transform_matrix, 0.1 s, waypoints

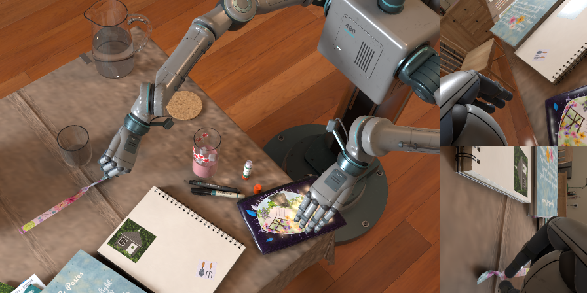R 832 -143 43, 51 -40 -76, 61 79 0, 0, tips 16 36 119, 17 56 121, 6 36 85, -9 31 76, -18 32 69. L 534 270 158, 0 0 -100, -99 -13 0, 93, tips 15 10 122, 21 -103 119, 4 -105 123, -13 -106 119, -28 -102 98. Camera 1132 549 1340, -37 -38 -85, -78 62 7
right matrix: -0.608 0.608 0.511 0.832 0.462 0.794 -0.395 -0.143 -0.646 -0.005 -0.764 0.043; gripper: 0.000; thumb: 0.016 0.036 0.119; index: 0.017 0.056 0.121; middle: 0.006 0.036 0.085; ring: -0.009 0.031 0.076; little: -0.018 0.032 0.069
left matrix: 0.131 -0.991 0.000 0.534 -0.991 -0.131 0.000 0.270 0.000 0.000 -1.000 0.158; gripper: 0.093; thumb: 0.015 0.010 0.122; index: 0.021 -0.103 0.119; middle: 0.004 -0.105 0.123; ring: -0.013 -0.106 0.119; little: -0.028 -0.102 0.098

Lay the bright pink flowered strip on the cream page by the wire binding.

right matrix: -0.608 0.609 0.510 0.838 0.463 0.793 -0.396 -0.144 -0.645 -0.004 -0.764 0.033; gripper: 0.014; thumb: 0.015 0.024 0.122; index: 0.016 0.071 0.123; middle: 0.006 0.036 0.087; ring: -0.009 0.032 0.078; little: -0.018 0.032 0.071
left matrix: 0.131 -0.991 0.000 0.534 -0.991 -0.131 0.000 0.271 0.000 0.000 -1.000 0.158
